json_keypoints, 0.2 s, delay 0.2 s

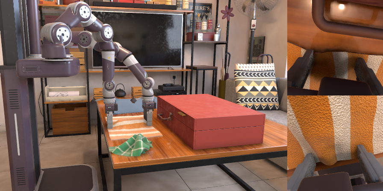R 303 -27 17, 0 0 -100, -7 -100 0, 80. L 520 -40 21, 0 0 -100, -6 -100 0, 80. Base. Camera 169 -1345 423, 24 95 -18, 97 -24 0
{"right": {"points": [303.0, -26.5, 137.4, 306.9, 23.2, 17.4, 299.5, -76.5, 17.5]}, "left": {"points": [520.1, -40.6, 140.9, 517.2, -89.9, 20.7, 522.7, 9.9, 21.1]}, "base": [0.0, 0.0, 0.000]}

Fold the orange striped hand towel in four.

{"right": {"points": [302.1, -27.2, 136.0, 306.0, 22.6, 16.0, 298.7, -77.1, 16.0]}, "left": {"points": [520.3, -40.5, 133.2, 517.6, -90.0, 13.0, 523.1, 9.9, 13.4]}, "base": [0.0, 0.2, 0.000]}
